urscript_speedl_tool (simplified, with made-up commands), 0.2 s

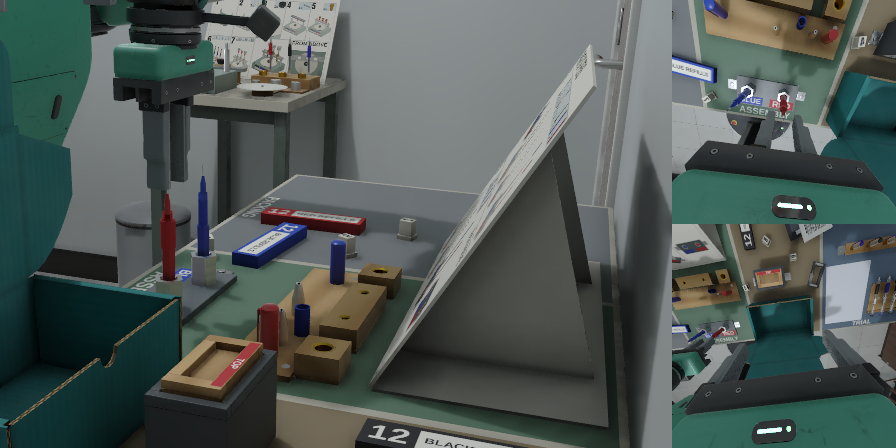R -171 16 528, 0 100 0, -25 0 -97, 110. L -152 189 789, 0 100 0, -28 -1 -96, 26. Camera 1156, 1 28 96, 100 -4 0

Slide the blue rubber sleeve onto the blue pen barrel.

right: speedl(in_tool([-0.002, 0.001, -0.001, 0.00, 0.00, 0.00]), a=5)
right: rq_move(0)
left: speedl(in_tool([0.120, 0.005, -0.025, 0.00, 0.00, -0.29]), a=5)
left: rq_move(195)
